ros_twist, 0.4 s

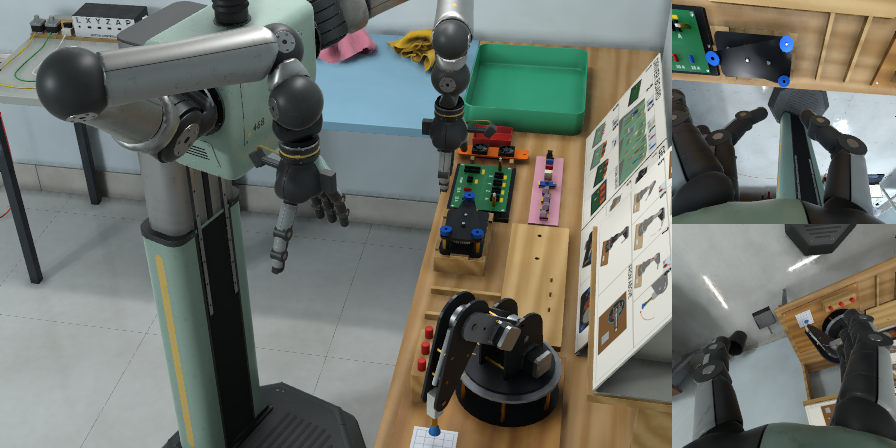R 399 -295 456, 1 -1 -100, 0 100 -1, 126, tips 0 -75 145, 23 74 147, 0 74 147, -23 74 147. L 347 289 225, -1 1 -100, 33 -94 -1, 37, tips 0 28 145, 23 -102 129, 0 -27 146, -23 -95 135. Camera 1134 -1301 1353, -46 68 -57, 84 54 -4

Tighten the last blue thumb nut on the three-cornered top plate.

finished: true
